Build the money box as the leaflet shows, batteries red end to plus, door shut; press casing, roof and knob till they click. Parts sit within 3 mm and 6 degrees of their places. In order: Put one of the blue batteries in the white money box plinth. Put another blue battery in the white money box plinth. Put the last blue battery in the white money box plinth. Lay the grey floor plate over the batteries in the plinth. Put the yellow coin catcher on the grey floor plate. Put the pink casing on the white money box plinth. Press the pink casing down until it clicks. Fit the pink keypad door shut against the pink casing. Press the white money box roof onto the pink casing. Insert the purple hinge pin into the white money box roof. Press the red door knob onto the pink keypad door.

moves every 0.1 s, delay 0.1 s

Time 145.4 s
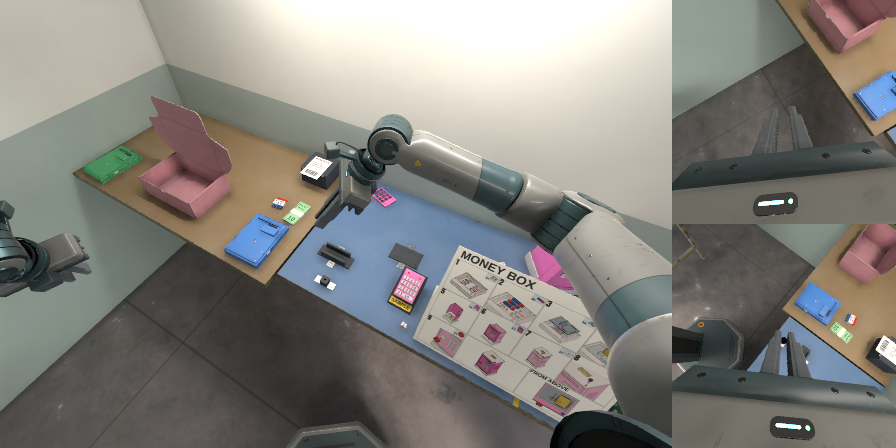C551 R489638364450587501501499600011e598600327 L360645333470587540580500560019e333567239

hold
R501493499
hold
hold
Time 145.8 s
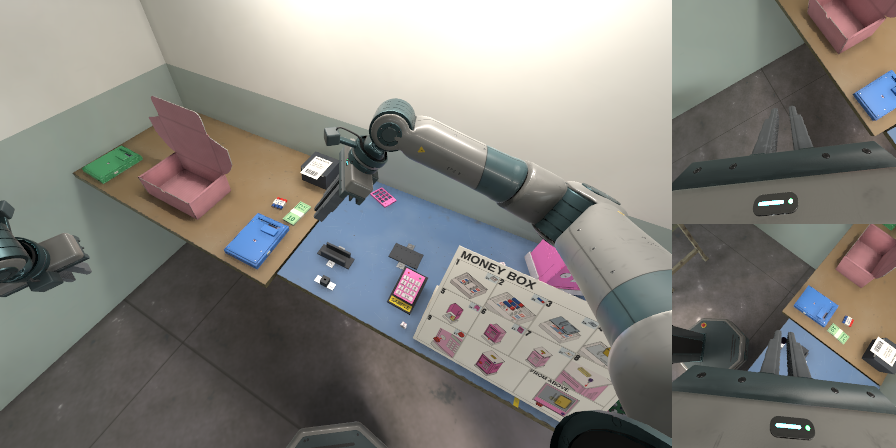C551 R489633364450586501501500600011e598596329 L361645333470587540580500560019e333567238

hold
hold
B500493494
B499481484
B498466473
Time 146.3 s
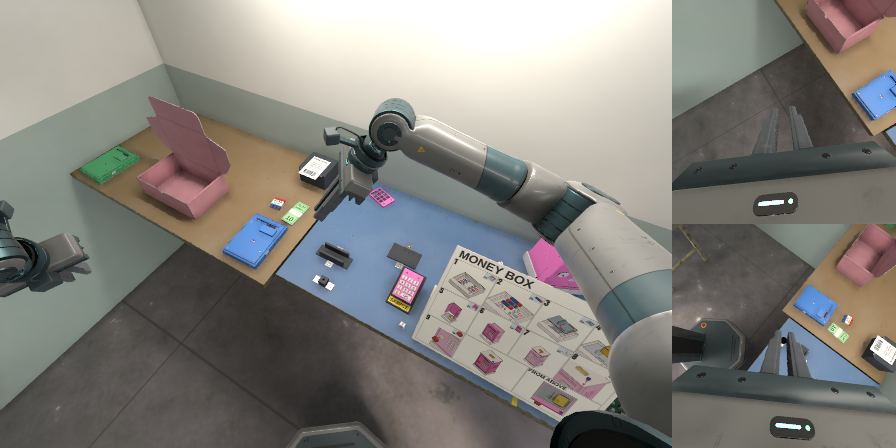C551 R490633364450587501501500600011e598596330 L361645333471587540580500560019e334567238

B497454464
B496444455
B496438450
B495436447
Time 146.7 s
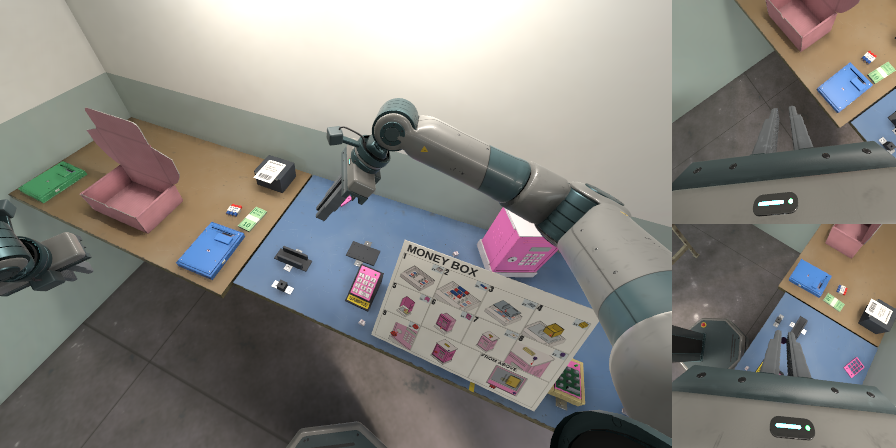C551 R490633364450586501501500600011e594596330 L362644333471587540580500560019e330567235

B495437448
B495441451
B496447457
B497457464
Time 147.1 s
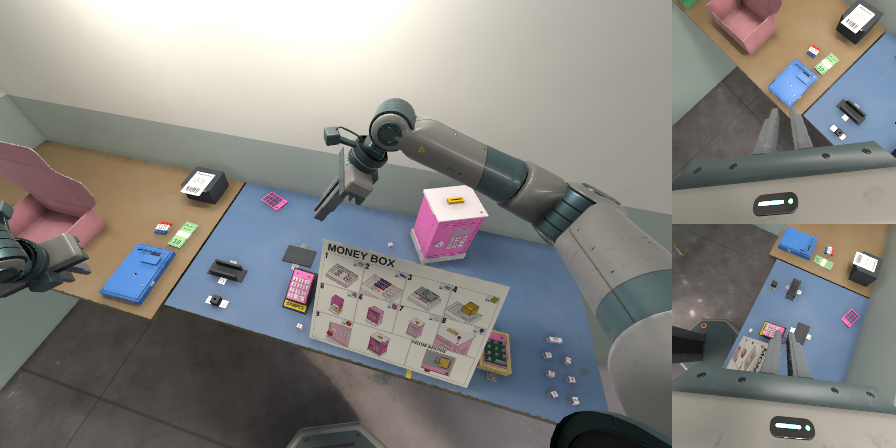C551 R488633364449586501501500600011e592596330 L360644333470587540580500560019e329567235

B499470474
B500484486
hold
hold
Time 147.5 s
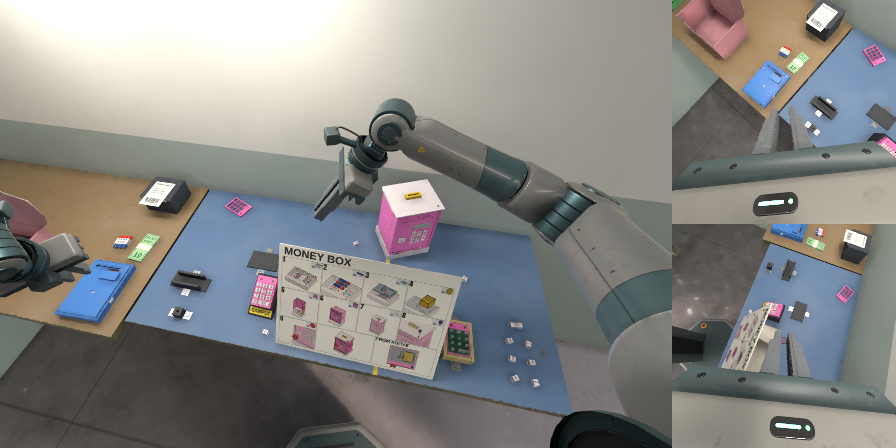C551 R488633364449586501501500600011e595596329 L359644333470587539580501560019e330567238

hold
hold
hold
hold
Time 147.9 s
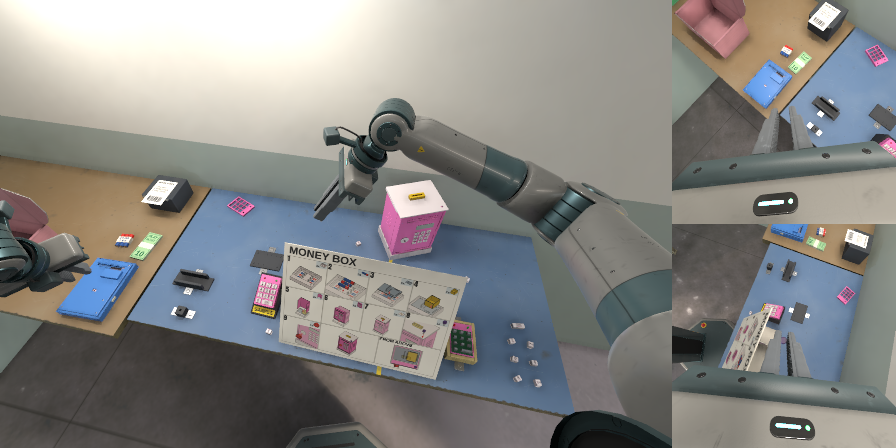C551 R489633364450587501501500600011e599596329 L361645333471587540580500560019e334567239

hold
hold
hold
hold
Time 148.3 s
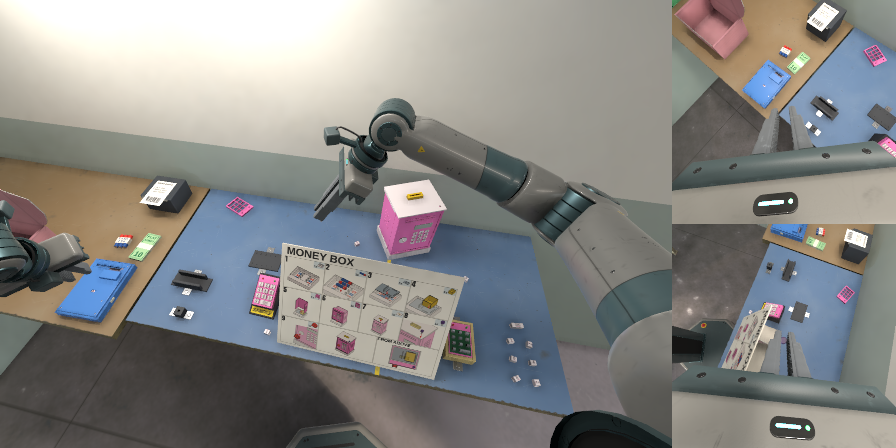C551 R489633364450586501501500600011e597596329 L360645333470587540580500560019e333567238

hold
hold
hold
R505495500
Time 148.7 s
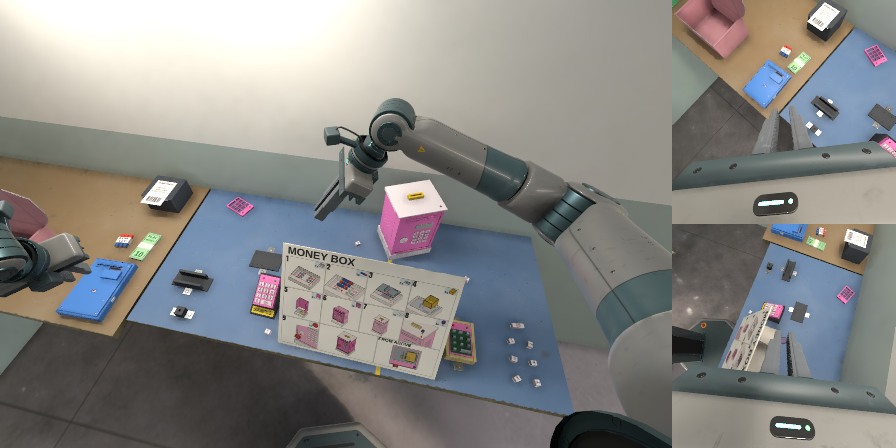C551 R489633364450586501501500600011e598596329 L361645333470587540580500560019e333567238

R509491502500501500500
R521485507500502500500
R533483511500503500500
R549484518500504500500
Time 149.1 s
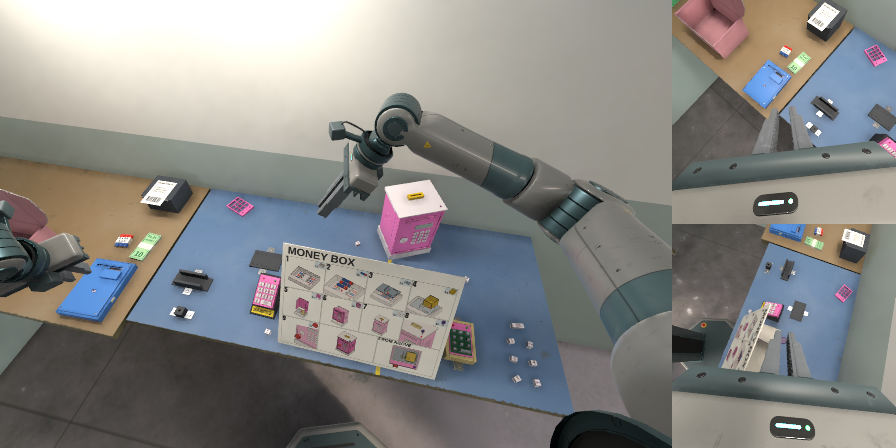C551 R493630366450587501503500600011e600595329 L361645333470587540580500560019e333567238

R561487522500505500500
R569494525500506500500
R572500526500507500500
R572507527500507500500
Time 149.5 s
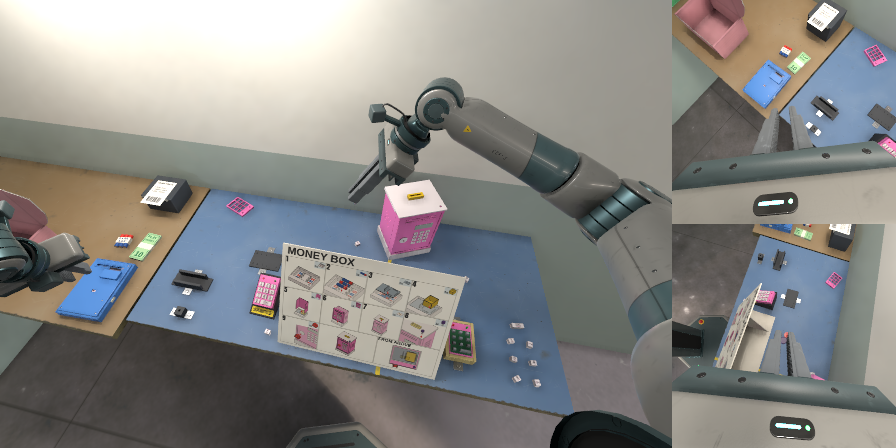C551 R511627373450586504508500600011e611591324 L360645333470587540580500560019e333567238

R572510527500507500500
R572514527500508500500
R572517527500508500500
R571520526500508499500
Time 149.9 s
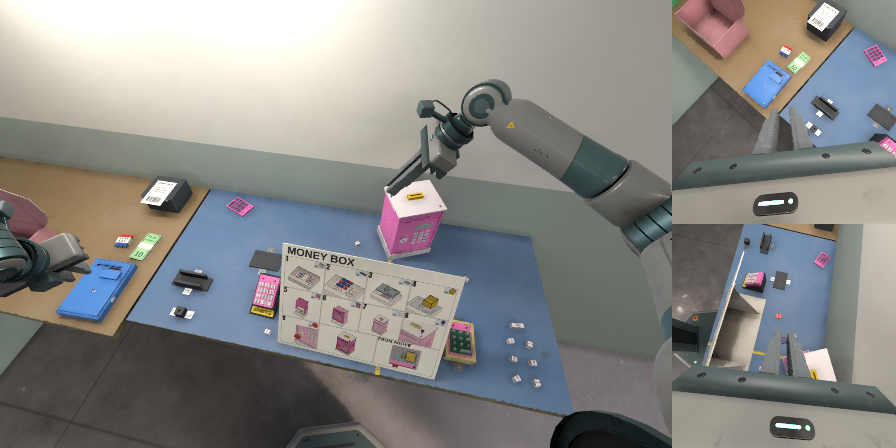C551 R534630382450586508516500599011e624589316 L360645333470587540580500560019e333567238

R570525525500507499500
R566529525501507499500
R561533523501507500500
R552536519501506499500
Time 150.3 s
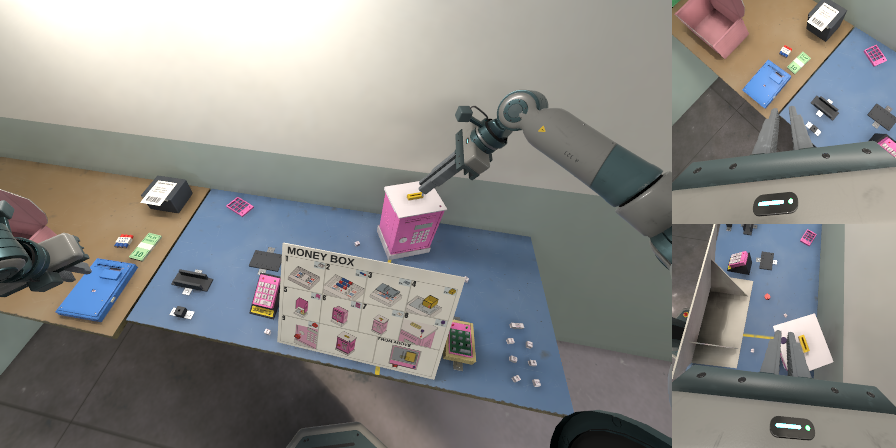C551 R556639391451586512524500597011e631588309 L360645333470587540580500560019e332567238

R542535515500505499500
R528528509
R517520505
R507511502501501500500
